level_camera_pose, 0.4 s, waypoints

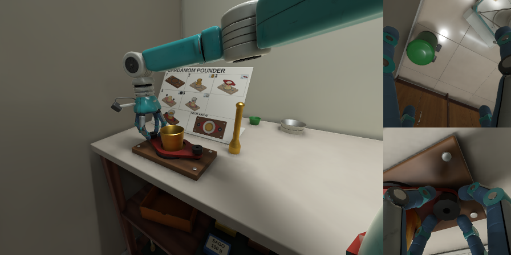R -134 207 444, 8 100 -5, 22 3 97, 39, tips 0 -26 123, 26 0 123, 0 26 123, -27 0 123. L -422 -57 -86, 0 100 0, 77 0 64, 126, tips 0 73 123, 73 0 123, 0 -73 123, -73 0 123. Base. Head -40 23. Camera 263, 0 39 92, 100 0 0
R466552361508600495522503597039t500500500i500500500m500500500r500500500 L395486229500600500577500564126t500500500i500500500m500500500r500500500 B500500500 E500500

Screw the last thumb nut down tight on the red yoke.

R467552361508600495524503597030t500504500i496500500m500496500r503500500
